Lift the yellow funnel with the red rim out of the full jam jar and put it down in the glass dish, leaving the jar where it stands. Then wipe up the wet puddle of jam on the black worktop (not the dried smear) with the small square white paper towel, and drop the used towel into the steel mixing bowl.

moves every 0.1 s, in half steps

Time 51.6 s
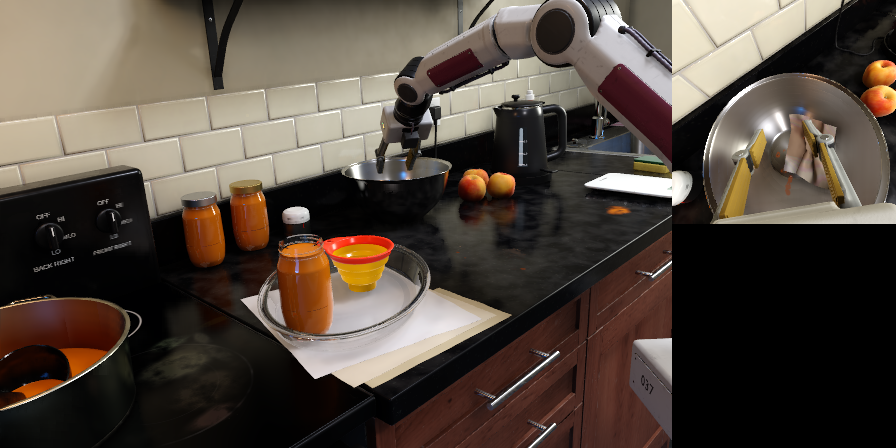C517 R531566582488572569599500517060

R501498498
R502486489
R504468474
R506442457
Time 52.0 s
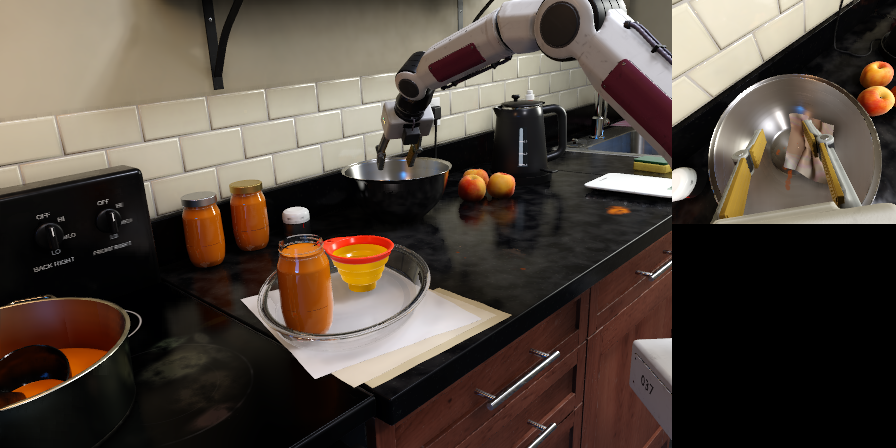C517 R532563579488572569599500517060

R510426443
R512412432
R513414430
R509424440
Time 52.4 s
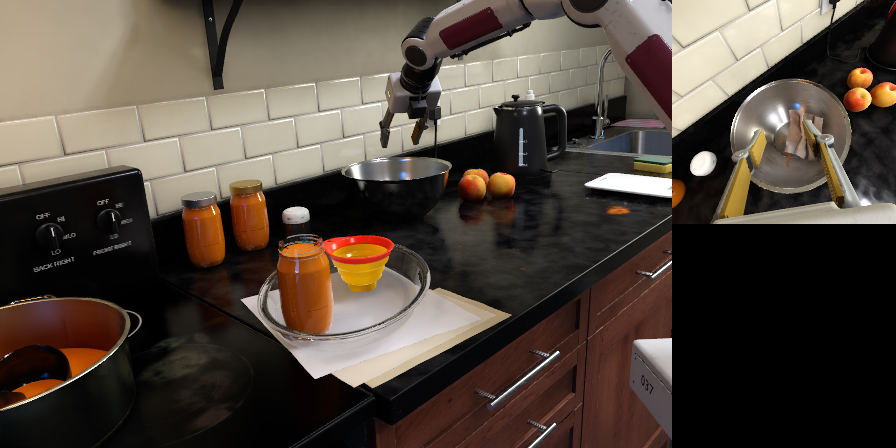C517 R534547567488571569599500517060

R508442453
R505462470
R504476482
hold
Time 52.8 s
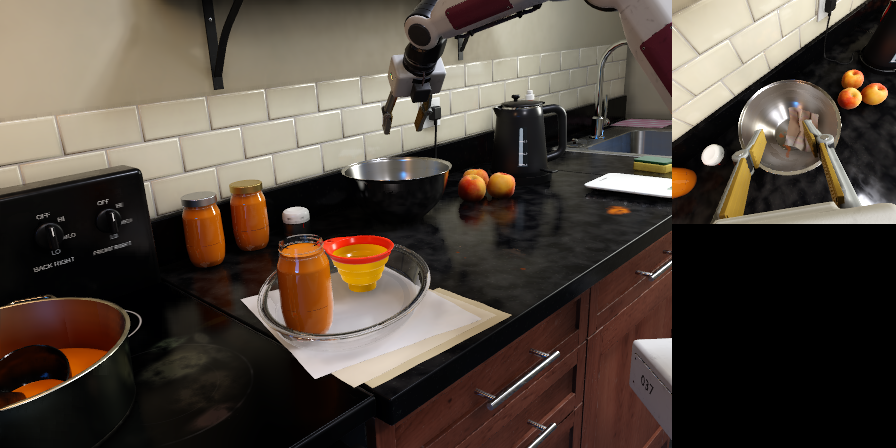C517 R535540562488571569599500517060

hold
hold
hold
hold
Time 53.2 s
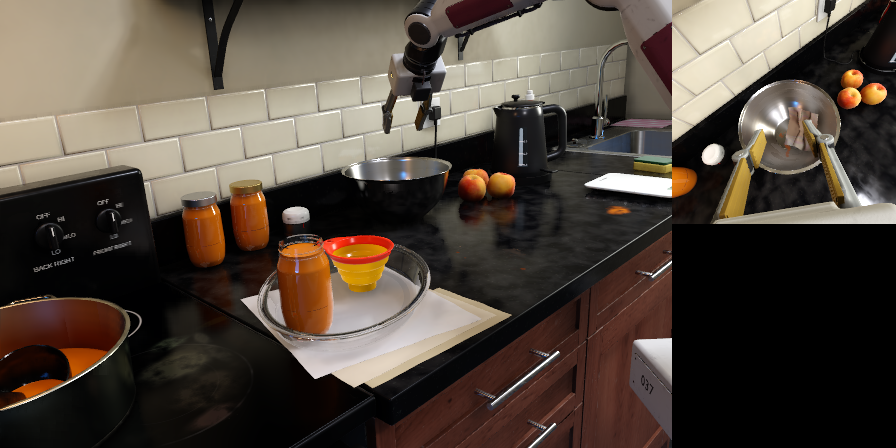C517 R535540562488572569599500517060

hold
hold
hold
hold
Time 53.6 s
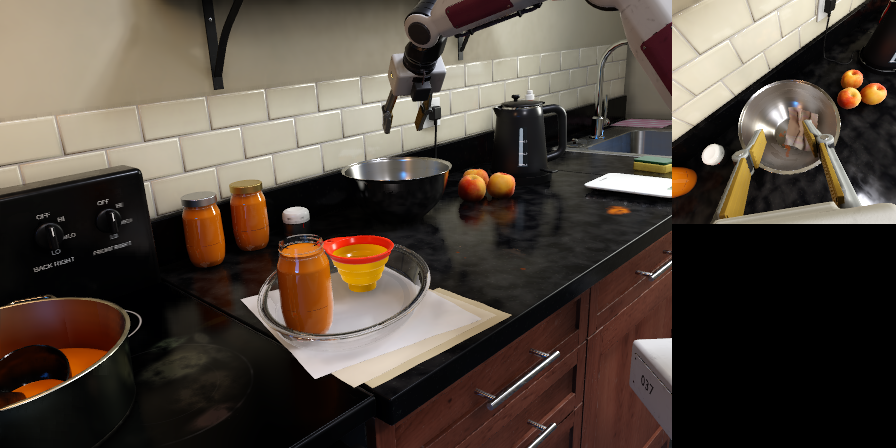C517 R535540562488572569599500517060

hold
hold
hold
hold
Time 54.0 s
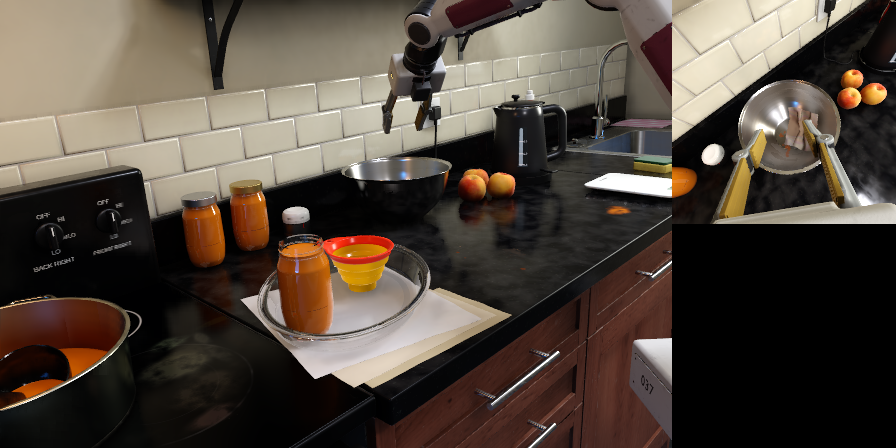C517 R535540562488572569599500517060

hold
hold
hold
hold
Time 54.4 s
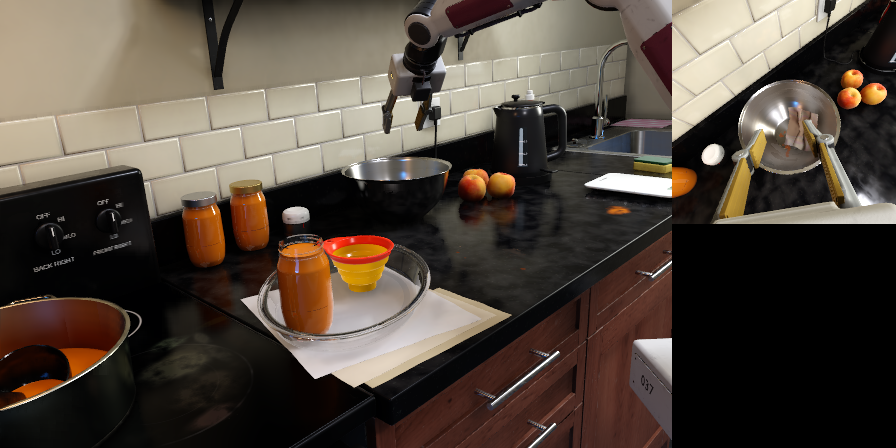C517 R535540562488572569599500517060

hold
hold
hold
hold
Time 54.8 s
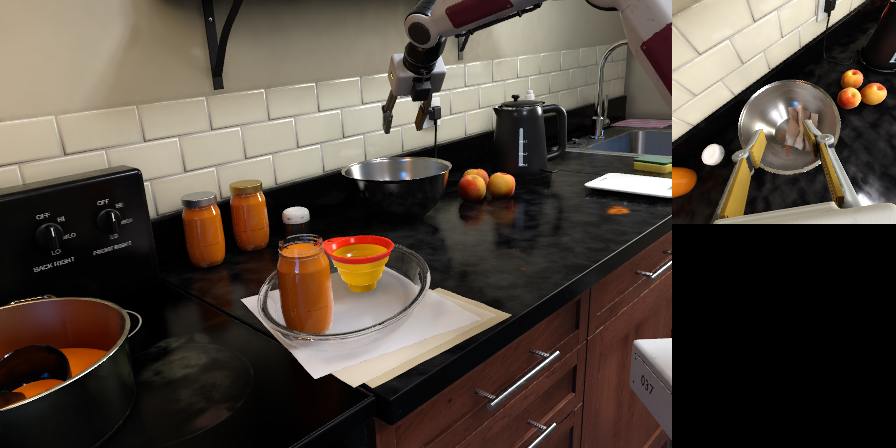C517 R535540562488572569599500517060

hold
hold
hold
hold
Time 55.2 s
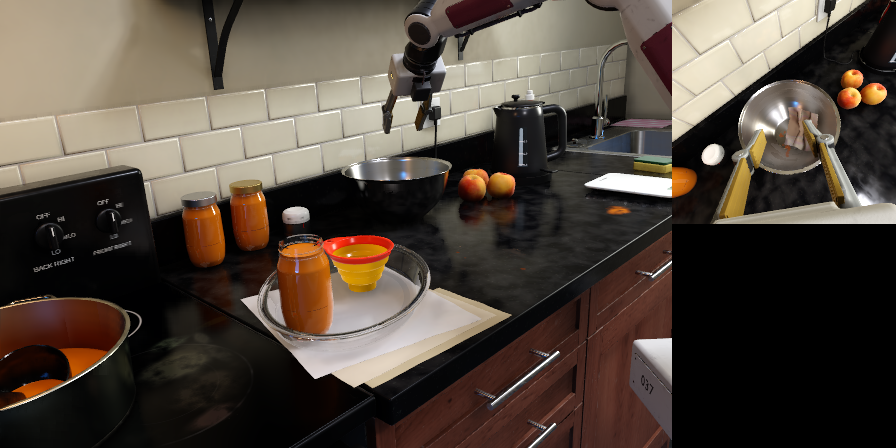C517 R535540562488572569599500517060

done
